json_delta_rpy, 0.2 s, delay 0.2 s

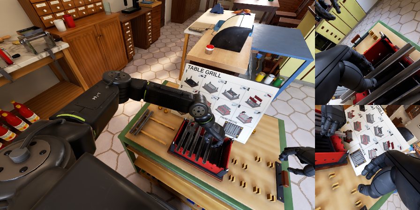R 434 -261 214, 9 6 -99, 81 58 11, 18, tips 13 24 104, 20 55 106, 6 55 106, -8 34 55, -18 33 49. L 440 -44 124, 0 -3 -100, -1 100 -3, 10, tips 12 -26 104, 20 -48 105, 5 -48 105, -8 -36 47, -18 -35 43. Base. Head 29 49. Camera 122 37 641, 57 33 -75, 49 -87 0

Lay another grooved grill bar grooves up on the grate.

{"left": {"position": {"x": 0.4, "y": -0.2, "z": -5.2}, "grip": 0.00}}
